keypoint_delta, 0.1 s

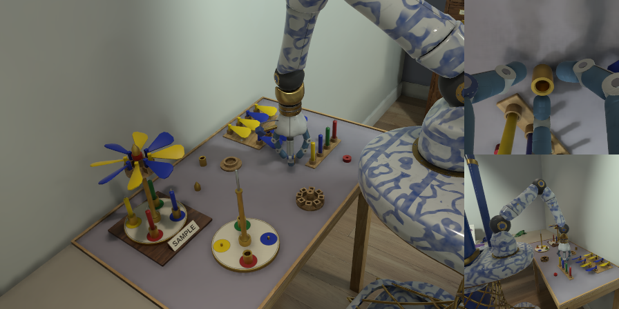R 93 736 975, 0 100 -1, 15 1 99, 32, tips 0 -24 146, 21 12 146, -21 12 147. Base. Camera 761, -6 59 81, 99 10 0

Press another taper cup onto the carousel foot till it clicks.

R500500500501501511498500489t500508500i493496500m507495500 B500500500
